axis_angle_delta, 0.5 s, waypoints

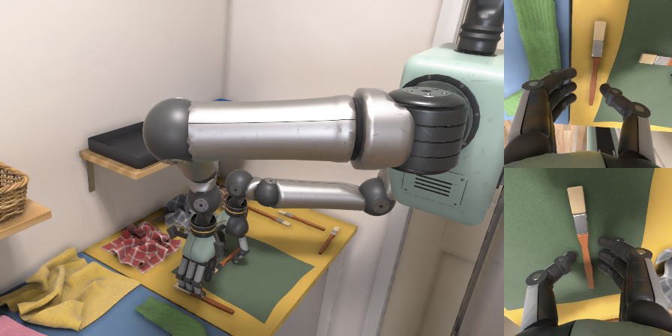R 536 6 823, 10 0 -100, 99 -3 10, 33, tips 0 -27 145, 23 23 146, 0 23 146, -23 23 146. L 486 190 865, 0 0 -100, 5 -100 0, 36, tips 0 28 145, 23 -26 147, 0 -26 147, -23 -26 147. Base. Camera -24 854 1549, 47 -79 -41, -84 -54 8

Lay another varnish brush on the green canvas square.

right position: -0.1 -0.3 2.7; rotation: -0.02 -0.02 1.00 1.0; gripper: 3.4; thumb: 0.0 0.0 0.0; index: 0.0 0.2 0.0; middle: 0.0 0.1 0.0; ring: 0.0 0.2 0.0
left position: 0.0 0.0 -0.2; gripper: 3.6; thumb: 0.0 0.0 0.0; index: 0.0 0.0 0.0; middle: 0.0 0.0 0.0; ring: 0.0 0.0 0.0
base: 0.0 0.0 0.0
